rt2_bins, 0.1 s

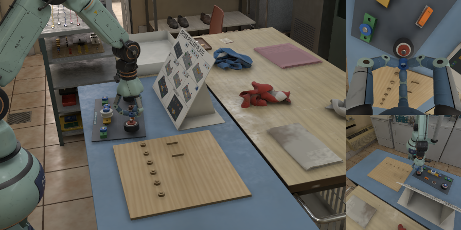R 439 202 942, 0 0 -100, 99 -13 0, 20, tips 0 -19 132, 16 9 132, -16 8 132. Base. Camera 260 -1212 1685, 20 86 -47, 97 -25 -4

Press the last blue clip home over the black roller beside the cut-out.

0 128 131 125 128 128 128 245 128 128 128 128 128 128 128 128 128 128 128 128
